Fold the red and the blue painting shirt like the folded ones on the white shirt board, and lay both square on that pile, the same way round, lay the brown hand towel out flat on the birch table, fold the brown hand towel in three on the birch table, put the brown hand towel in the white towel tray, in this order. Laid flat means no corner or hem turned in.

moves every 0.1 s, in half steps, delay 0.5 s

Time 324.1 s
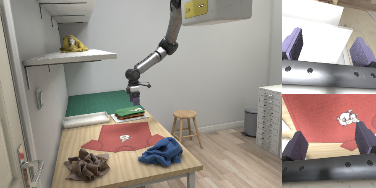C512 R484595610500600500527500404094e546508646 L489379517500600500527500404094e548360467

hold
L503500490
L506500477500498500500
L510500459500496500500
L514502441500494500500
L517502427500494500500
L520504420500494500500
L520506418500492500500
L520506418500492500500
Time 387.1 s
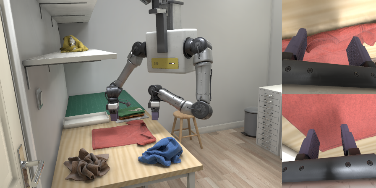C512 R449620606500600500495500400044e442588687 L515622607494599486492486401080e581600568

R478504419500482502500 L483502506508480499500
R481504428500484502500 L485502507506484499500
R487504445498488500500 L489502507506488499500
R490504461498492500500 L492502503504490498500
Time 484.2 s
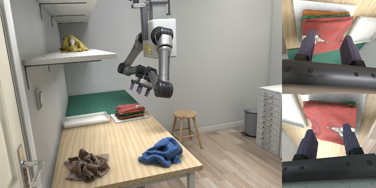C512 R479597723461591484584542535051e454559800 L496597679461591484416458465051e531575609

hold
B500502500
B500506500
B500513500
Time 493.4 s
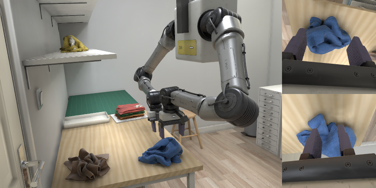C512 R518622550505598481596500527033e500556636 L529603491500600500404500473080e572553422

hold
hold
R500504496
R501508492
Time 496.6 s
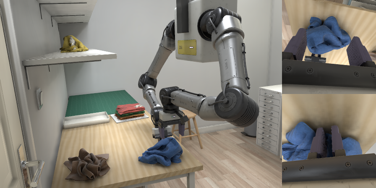C512 R523641539506597475596501527012e507565625 L529603491500600500404500473080e572553422

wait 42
R498488500 L500498500504500500500
R496474500 L498498500508500501500
R492462499 L496498500512500503500
R490452501 L496498500514500503503
R490444501 L496496498516500504500
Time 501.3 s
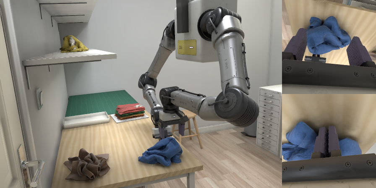C512 R523641539506597475596501527004e507565625 L529603491500600500404500473080e572553422

R486438501 L496494498518500506504
R484436502500500498500 L496494498520500506500
R485438505e471476511 L494496497520500506505
R483438504496500498500 L494496497520500506500
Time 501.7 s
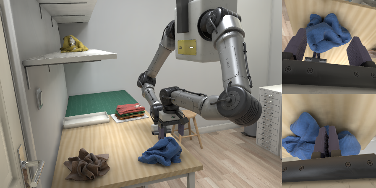C512 R522635539506597475596501527004e505564626 L529603491498600507404500473080e573552420

R482440504492500497500 L494494497520500506500
R481440506490500497500 L494494497520500504500
R479438508490500497500 L496494498520500504500
R479440510492500497500 L496494500520500506500
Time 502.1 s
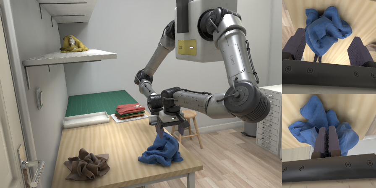C512 R519621540507597475596500527004e501560629 L528602491495598520404500473086e577548416

R479440512492500497500 L494494497518498506504
R477442514490500497500 L494494497518498506500
R475440514490500499500 L496494498520500506505
R474442516490500497500 L496494498520500504500
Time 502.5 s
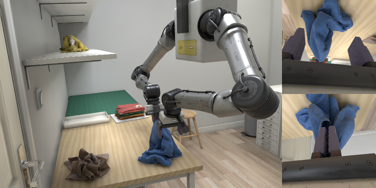C512 R515607541509595469596500527004e496554634 L527601490491593534404501474086e581544412

R472442517490500497500 L494494497520500504500
R472442521492500497500 L494494499520500506500
R472444521492500497500 L496494498518500506503
R472450519492500497500 L496494498518500506500
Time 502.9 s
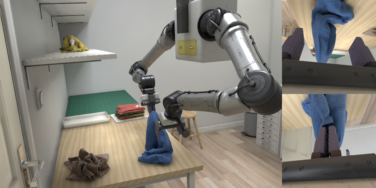C512 R510594544510592463596500527004e492547641 L525599490487587547404500473091e585540410

R474456518492500497500 L496494498516500504500
R478464516494500499500 L496496498512500503500
R487476511496500500500 L498496498508500503500
R493488505
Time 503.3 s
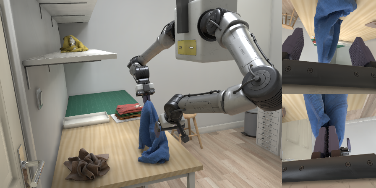C512 R504581548512590457596500526004e490538648 L524598489484579559404500473094e587536407

R498496502
hold
hold
hold
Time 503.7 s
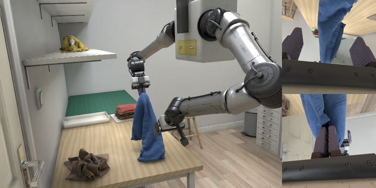C512 R499572552513587453596500526004e489530655 L523597489481572567404500473094e588534406

hold
R500498500 L498498500
R500492500e498486500 L498492500e496490498
R500482500498500500500e498474500 L500480500e496478500
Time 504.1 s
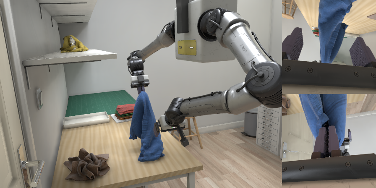C512 R498571552513587452596500526004e489529656 L524597489481571568404500473094e588533406

R498470500e500468500 L500470500e500468500
R500462500e500462500 L500462500e500464500
R500454500e498458500 L500454500e500458498
R500450500e498458500 L500452500e500456498
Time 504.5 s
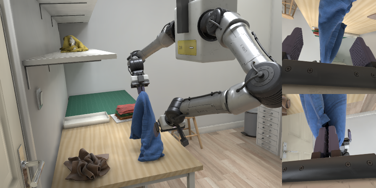C512 R498571552513587452596500526004e489529656 L523596489481571568404500473094e588533406

R500456500e498460498 L500458500e500460500
R500462500e498462498 L500462500e500462500
R500464500e500464498 L500464500e500464500
R500462500e500464498 L500462500e500462500
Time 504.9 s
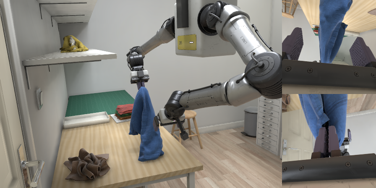C512 R498564552513587452596500526004e489522656 L523589489481571568404500473094e588527406

R500462500e500462498 L500462500e500462500
R500464500e500462498 L500464500e500462502
R500460500e500462498 L500462500e500460500
R500460500e500462500 L500462502e500462500
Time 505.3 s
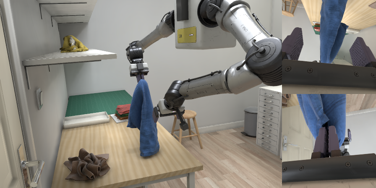C512 R498554552513587452596500526004e488513656 L523579489481571568404500473094e588518405

R500464500e500462500 L500462500e500462500
R500466500e500462500 L500464500e500462500
R500462500e500462500 L500462500e500462500
R498462500e500464500 L500464500e500464500
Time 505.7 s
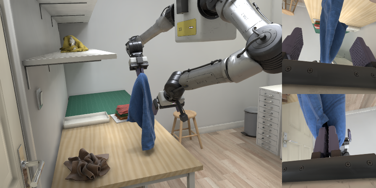C512 R498546552513587452596500526004e488504656 L523571489481571568404500473094e588509405

R498462500e500464500 L500462500e502464500
R500462500e500462500 L500462500e500462500
R502464500e500462500 L500464500e500462500
R500464500e500462500 L500464500e500462500
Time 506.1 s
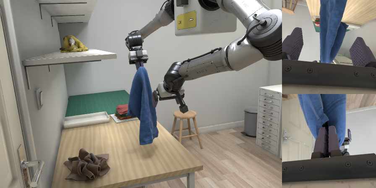C512 R498537552513587452596500526004e488496656 L524563489481571568404500473094e588501405

R500462500e500462500 L500462500e500462500
R500462500e500462500 L500462500e500462500
R500464500e502464500 L500466500e500464502
R500472500e504466498 L500474500e500466504
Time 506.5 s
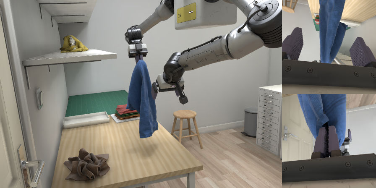C512 R498529552513587452596500526004e488488656 L523554489481571568404500473094e588493405

R500484500e502476498 L500484500e500478504
R500492500 L500492500
hold
L500498500
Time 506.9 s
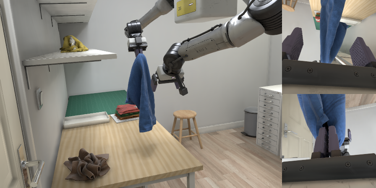C512 R498521552513587452596500526004e488479656 L524546489481571568404500473094e588484405

hold
hold
hold
hold
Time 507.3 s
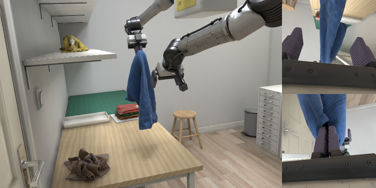C512 R498518552513587452596500526004e489474656 L524543489481571568404501473094e588480406

hold
hold
hold
R500500500
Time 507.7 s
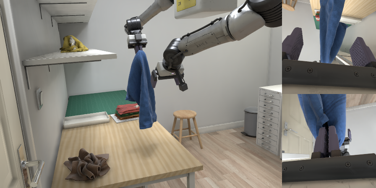C512 R498517552513587452596500526004e489474656 L524543489481571568404500473094e588480406

R500500500500502500500 L502500502
R498500500500506500500 L504500504502496500500
R496498500500510500500 L507500509502490500500
R496498498500516500500 L513500511500484500500
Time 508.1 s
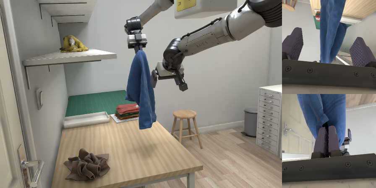C512 R498517552513587452596500526004e489474656 L524543489481571568404500473094e588480406

R494498497500522500500 L517500516500482500500
R494498497500524500500 L518502520500480500500
R492498499500526500500 L516502522500476500500
R492498499500526500500 L518502524500476500500
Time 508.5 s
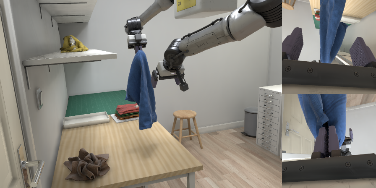C512 R498518552512587451597500523004e489474656 L524543489480570568404501471094e588480406

R494498497500526500500 L518502524500476500500
R492498499500526500500 L514502525500476500500
R492498499500526500500 L514502525500476500500
R492498499500526500500 L514500525500478502500
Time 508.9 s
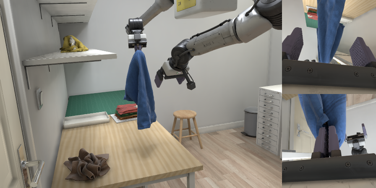C512 R497517552503587450600500507004e490476656 L528543493470571564410501457094e593482407

R494498497500526500500 L514500525500478502500
R494498497500528502500 L511500527500476500500
R492498499500528502500 L511500527500476500500
R494498499500526500500 L511502527500476500500
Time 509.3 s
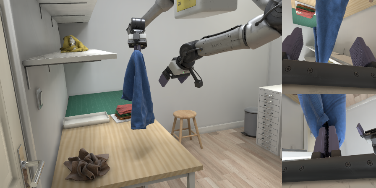C512 R495517552494587451599500487004e492479656 L531544498459571558419501441094e603488413

R494498499500526500500 L509500527500476500500
R494498499500526500500 L507500527500478500500
R492498499500526500500 L507500529500478502500
R492500499500526500500 L507500529500478502500
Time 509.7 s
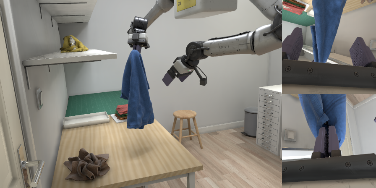C512 R493516551483587453594500467004e494483654 L534544504449570550431501428094e614496424

R494500499500526500500 L509500531500480500500
R494498497500528500500 L507500533500480502500
R494498499500528500500 L505498535500480502500
R494498501500526500500 L504498537502480502500
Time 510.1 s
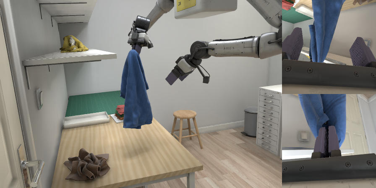C512 R492516551474587457586500449004e495487652 L536544510441570540444500417094e625502439

R492498501500526502500 L502500536502478502500
R494498499500526502500e500514480 L504500539500478502500
R494498499500526500500 L504500541500480502500
R494498499500526500500 L500498540500480502500
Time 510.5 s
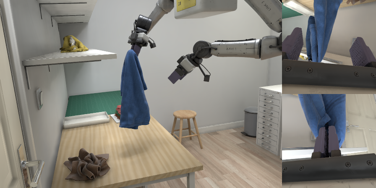C512 R491516551466587464573500432004e496492648 L538544517434569530458500409094e635505457

R496498500500526500500 L500500540502480500500
R496498500500526500500 L502500542502480500500
R494498499500526500495 L500498540500480502500
R496498502500524500500 L498498538500482502500
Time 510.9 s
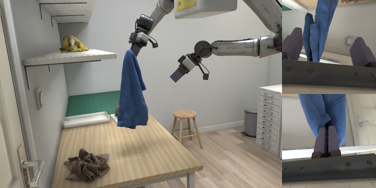C512 R489516551459587471558500419004e497496643 L539544526429568519474500404094e643505478

R496498500500520502500 L499500532500484502500
R496498500500516502500 L497500526500488502500
R498500500500510500500 L500500518502492500500
hold
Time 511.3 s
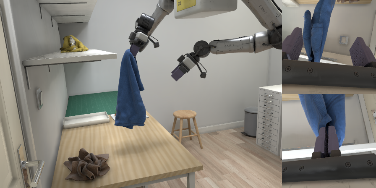C512 R488515551454587480541500409004e498500638 L539544535427568508489500401094e648500500

L500500500
hold
hold
hold
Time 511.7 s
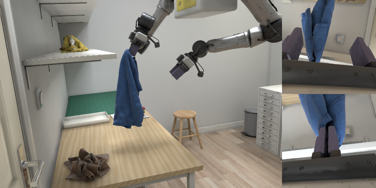C512 R487515551452586486527500404003e499503634 L539544541426567500500500400094e649493517

hold
hold
hold
hold
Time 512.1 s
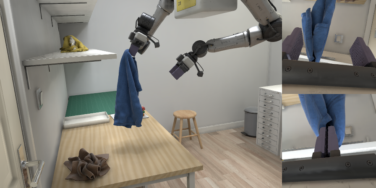C512 R487515551452587487527500404003e499503633 L539544542426567500500501400094e649492519

hold
hold
hold
hold
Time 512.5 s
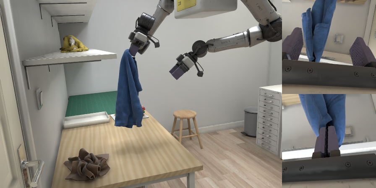C512 R487515551452587487527500404003e499503633 L539544542426567500500501400094e649493519

hold
hold
hold
hold
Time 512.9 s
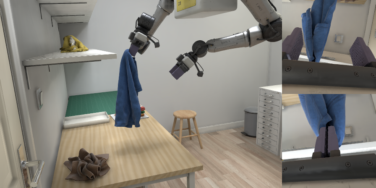C512 R487515551452587487527500404003e499503633 L539544542426567500500501400094e649493519

hold
hold
hold
L488502499500502502496
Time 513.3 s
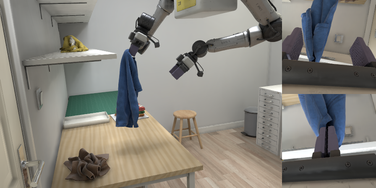C512 R487515551452587487527500404003e499503633 L539544542426567500500501400094e649493519

L476502498500506504488
L460504494499508508500
L452506493501512510478
L442508492501514510500
L436508492501514512486
L435508492501516512500
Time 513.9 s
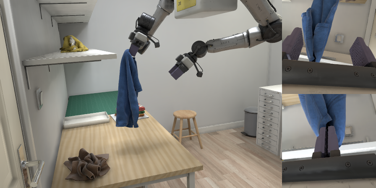C512 R487515551452587487527500404003e499503633 L537544542425566501499501400094e648494519

L436506492501516512490e436556437
L440506492501514510500e437546444
L448506493501512510496e444536452
L460504494501510508500
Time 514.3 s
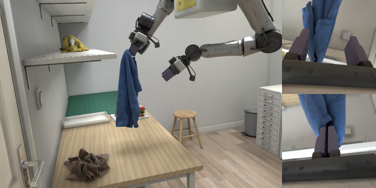C512 R487515551452587487527500404003e499503633 L525545540421560508490501400066e640504511

L472504495501506506500
L484502498500504502500
hold
L500500500500500500500
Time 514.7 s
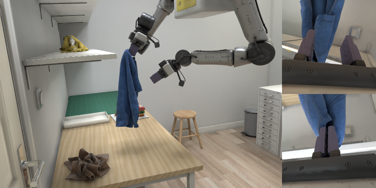C512 R487515551452586487527500404003e499503633 L512547538417553518479500402048e626516499

hold
hold
L496500504
L489500507
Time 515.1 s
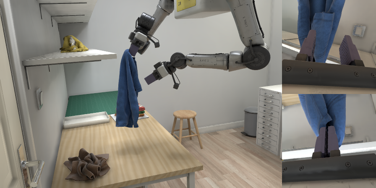C512 R487515551452587487527500404003e499503633 L506548538416550522475499403048e619520493

L479500508
L475502510
L471502511
L469502513
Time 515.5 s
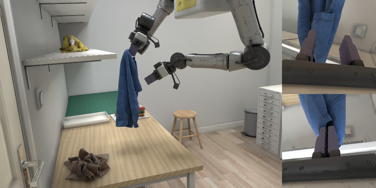C512 R487515551452587487527500404003e499503633 L506548538416550521475499403048e619520493

L467502513
L469502513
L471502513502500500500
L473502511
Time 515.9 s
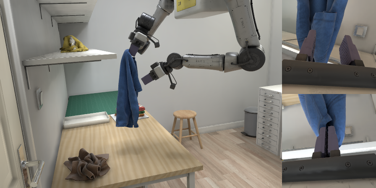C512 R487515551452587487527500404003e499503633 L502548540416550521475499403048e615521495

L479502508
L485500507
L492500503
hold
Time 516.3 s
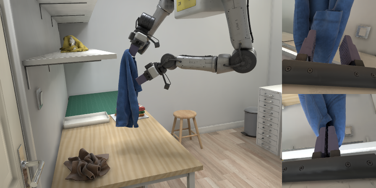C512 R487515551452587487527500404003e499503633 L495548543416550521475500403048e608523498

hold
hold
L502500500500500500490
L502500500500500500490
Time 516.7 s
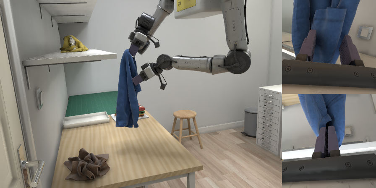C512 R487515551452587487527500404003e499503633 L490549545416550522475500403048e603524500

L500500500500500500490
hold
L500500500500500500490
L500500500500500500490
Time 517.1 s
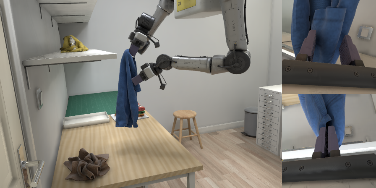C512 R487515551452587487527500404003e499503633 L490549545416550522475500403048e603524500

L500500500500500500490
L500500500500500500490
L500500500500500500490
L500500500500500500490
